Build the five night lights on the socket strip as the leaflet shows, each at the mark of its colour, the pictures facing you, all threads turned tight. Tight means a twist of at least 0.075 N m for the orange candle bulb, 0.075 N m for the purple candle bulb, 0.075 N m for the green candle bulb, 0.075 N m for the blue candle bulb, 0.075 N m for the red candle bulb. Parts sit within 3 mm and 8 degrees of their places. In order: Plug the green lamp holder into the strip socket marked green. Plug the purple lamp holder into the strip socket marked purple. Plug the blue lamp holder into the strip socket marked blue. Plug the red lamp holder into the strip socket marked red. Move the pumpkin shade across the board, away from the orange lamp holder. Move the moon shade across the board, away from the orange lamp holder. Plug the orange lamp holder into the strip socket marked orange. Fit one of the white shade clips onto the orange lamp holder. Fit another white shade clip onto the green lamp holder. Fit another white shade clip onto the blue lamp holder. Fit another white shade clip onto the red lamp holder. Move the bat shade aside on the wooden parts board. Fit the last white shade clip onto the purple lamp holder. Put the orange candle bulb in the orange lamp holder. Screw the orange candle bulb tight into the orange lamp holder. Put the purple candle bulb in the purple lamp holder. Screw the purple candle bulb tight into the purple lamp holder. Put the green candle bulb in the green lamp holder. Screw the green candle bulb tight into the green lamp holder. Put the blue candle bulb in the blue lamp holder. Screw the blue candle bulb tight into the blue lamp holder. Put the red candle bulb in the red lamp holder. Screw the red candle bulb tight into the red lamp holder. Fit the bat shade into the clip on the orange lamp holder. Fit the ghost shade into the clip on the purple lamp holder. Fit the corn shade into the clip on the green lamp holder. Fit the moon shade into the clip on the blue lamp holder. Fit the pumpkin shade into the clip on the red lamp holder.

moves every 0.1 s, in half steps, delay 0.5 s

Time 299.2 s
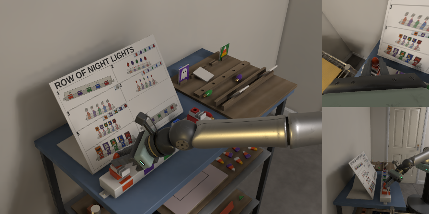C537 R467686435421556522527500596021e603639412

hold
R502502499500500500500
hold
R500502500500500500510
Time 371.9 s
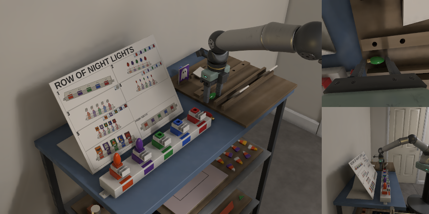C537 R548705535496600497572504569060e600612470

R503464501496516501497
R501458504493530503500
R501458504487542505495
R503466503483552507500e508488510
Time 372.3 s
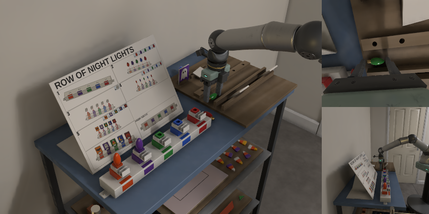C537 R548704535496600497572505569060e600611470

R501474504481560505495
R500484504480564504500
R502488506477564502495
R503494503477564501500
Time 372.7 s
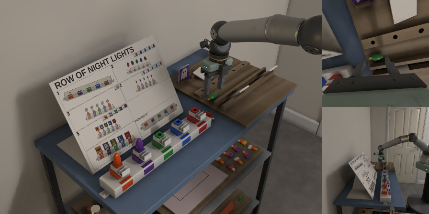C537 R548696535494600494583509555052e602608470

R502500506474564499496
R502506506473562498500e499510520
R501510504473560496497
R501514502473554496500
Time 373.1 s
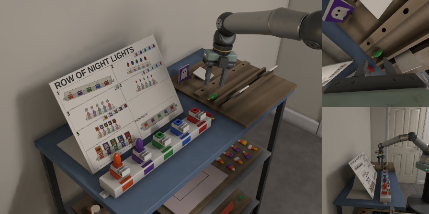C537 R549691536485598484598517511042e604605473

R499514503477546496500
R499514503483534496500
R499510498489522498500
R500506500
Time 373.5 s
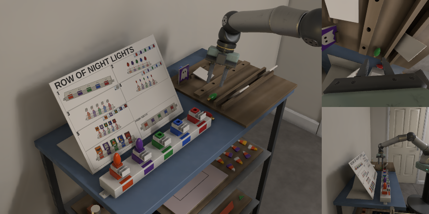C537 R549691537476594475591512460035e605606477

R500502500
R500502500500500500500
R500500500
hold
